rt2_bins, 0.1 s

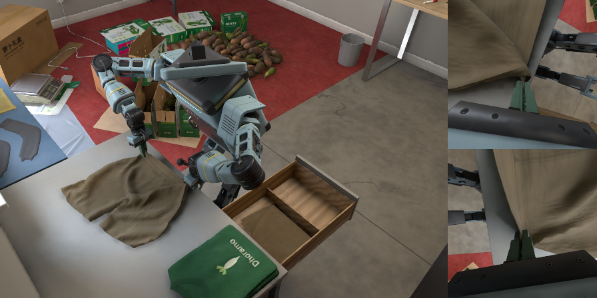R 331 -155 206, 1 20 -98, 99 13 4, 3. L 280 172 210, -5 -25 -97, -99 -15 9, 3. Base. Camera 1006 1157 1558, -50 -54 -68, -75 66 2

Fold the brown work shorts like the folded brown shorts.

0 128 128 128 128 128 128 250 128 128 128 128 128 128 255 128 128 128
